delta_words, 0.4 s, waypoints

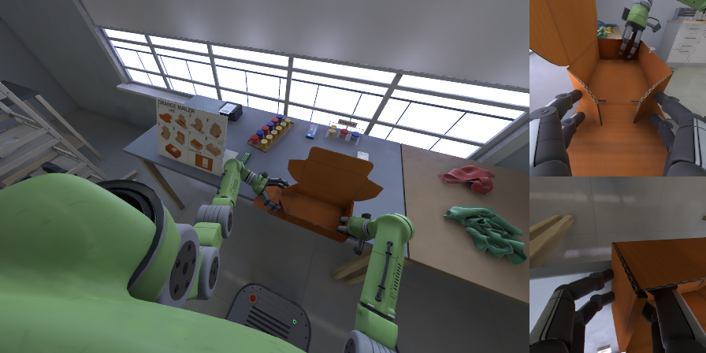R 329 697 282, -9 92 38, -92 -23 33, 4, tips 18 -11 142, 18 9 142, -18 10 142, -18 -10 142. L 80 686 421, 86 34 -38, -41 0 -91, 102, tips 18 60 147, 18 -59 148, -18 -58 148, -18 58 147. Base. Camera 1502, 0 78 62, 100 0 0

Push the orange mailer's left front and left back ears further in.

R left 1 down 8 tipaway 0 close 4t500511495i500483492m500481491r500521488 L away 1 close 20t500491500i500511500m500511500r500488500 B500500500
